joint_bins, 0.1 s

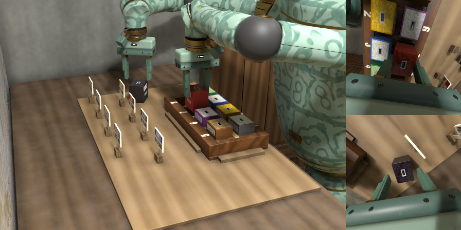R joints 116 64 -98 103 -122 112 -55, 518 -364 92, 0 0 -100, 84 -54 0, 62. L joints 115 -8 -91 88 134 -106 38, 418 -134 108, 0 1 -100, 100 -2 0, 45. Torso joints 209. Base. Camera 865 855 541, -32 -85 -42, -93 36 -1

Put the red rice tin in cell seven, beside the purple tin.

128 128 128 128 128 128 128 144 128 128 128 128 128 128 128 82 128 128 128 128
